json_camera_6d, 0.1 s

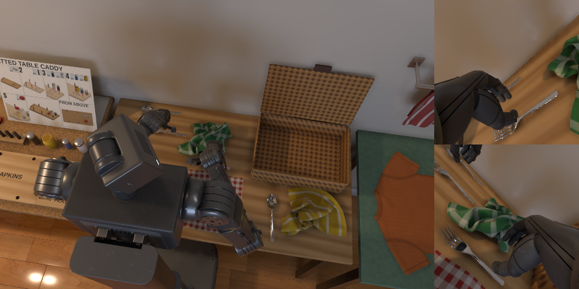R -26 43 1453, -1 46 89, 8 -89 46, 39, tips 13 15 105, 18 65 105, 3 66 105, -10 66 102, -23 68 92. L -215 -85 1523, -1 45 89, -15 88 -45, 23, tips 14 -26 103, 18 -60 104, 3 -63 105, -10 -66 102, -23 -68 92. Base. Camera 1420, 1 -45 -89
{"right": {"position": [-0.026, 0.043, 1.453], "rotation": [-0.996, -0.079, 0.030, 0.084, -0.886, 0.456], "gripper": 0.039, "thumb": [0.013, 0.015, 0.105], "index": [0.018, 0.065, 0.105], "middle": [0.003, 0.066, 0.105], "ring": [-0.010, 0.066, 0.102], "little": [-0.023, 0.068, 0.092]}, "left": {"position": [-0.215, -0.085, 1.523], "rotation": [0.989, 0.137, -0.060, -0.150, 0.880, -0.451], "gripper": 0.023, "thumb": [0.014, -0.026, 0.103], "index": [0.018, -0.060, 0.104], "middle": [0.003, -0.063, 0.105], "ring": [-0.010, -0.066, 0.102], "little": [-0.023, -0.068, 0.092]}, "base": [0.000, 0.000, 0.000]}

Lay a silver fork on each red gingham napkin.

{"right": {"position": [-0.041, 0.047, 1.464], "rotation": [-0.989, -0.129, 0.065, 0.145, -0.880, 0.453], "gripper": 0.039, "thumb": [0.013, 0.014, 0.105], "index": [0.018, 0.065, 0.105], "middle": [0.003, 0.066, 0.105], "ring": [-0.010, 0.066, 0.102], "little": [-0.023, 0.067, 0.092]}, "left": {"position": [-0.227, -0.091, 1.534], "rotation": [0.989, 0.136, -0.062, -0.149, 0.881, -0.449], "gripper": 0.039, "thumb": [0.012, -0.014, 0.104], "index": [0.018, -0.065, 0.105], "middle": [0.003, -0.065, 0.105], "ring": [-0.010, -0.066, 0.102], "little": [-0.023, -0.067, 0.092]}, "base": [0.000, 0.000, -0.001]}
